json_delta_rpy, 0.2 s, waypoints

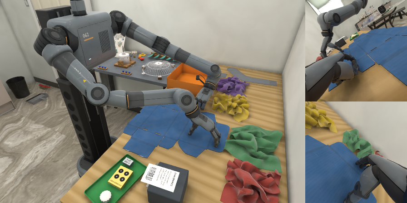R 710 -46 23, -4 -1 -100, 99 13 -4, 96, tips 17 -13 122, 29 106 123, 6 107 125, -18 107 121. L 612 173 -4, -13 -19 -97, 3 98 -20, 0, tips 35 -77 95, 30 -111 120, 6 -40 65, -13 -38 59. Base. Camera 828 -689 639, -42 72 -55, 88 48 -4

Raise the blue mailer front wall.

{"right": {"position": {"x": 4.3, "y": 0.1, "z": -4.1}, "rotation": {"roll": 0.0, "pitch": 0.9, "yaw": 0.0}, "thumb": {"thumb_x": 0.2, "thumb_y": 0.5, "thumb_z": 0.7}, "index": {"index_x": 0.4, "index_y": 0.2, "index_z": 0.1}, "middle": {"middle_x": 0.0, "middle_y": -4.6, "middle_z": 1.1}, "ring": {"ring_x": 0.2, "ring_y": 0.0, "ring_z": 0.0}}, "left": {"position": {"x": 0.4, "y": 1.2, "z": -13.2}, "rotation": {"roll": 2.7, "pitch": 0.0, "yaw": 0.0}, "thumb": {"thumb_x": 0.0, "thumb_y": 0.1, "thumb_z": 0.1}, "index": {"index_x": -1.0, "index_y": 11.9, "index_z": 4.0}, "middle": {"middle_x": 0.0, "middle_y": 0.0, "middle_z": -0.1}, "ring": {"ring_x": 0.0, "ring_y": 0.1, "ring_z": 0.0}}}
